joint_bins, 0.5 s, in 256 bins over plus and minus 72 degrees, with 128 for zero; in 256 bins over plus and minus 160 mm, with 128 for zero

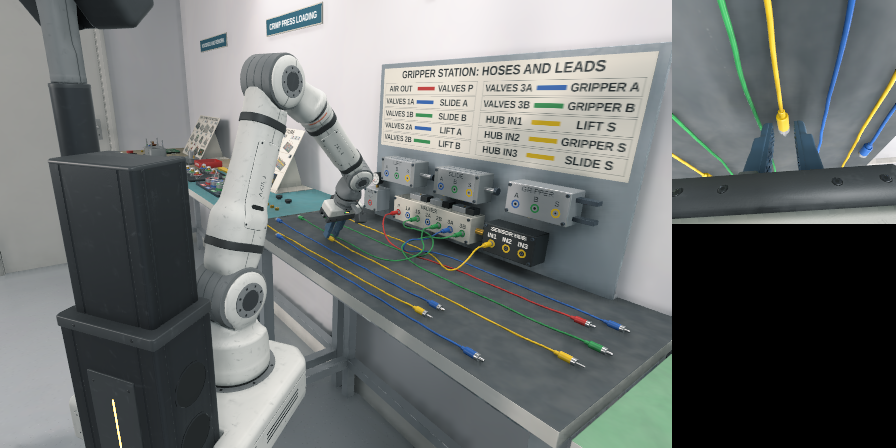R joints 15 14 117 41 46 -98, 547 -24 25, 29 41 -87, -81 58 1, 21. Torso joints 345. Base. Camera -528 -422 408, 90 32 -30, 34 -94 2

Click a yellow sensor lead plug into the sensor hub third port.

128 129 129 130 126 125 0 128 128 128 128
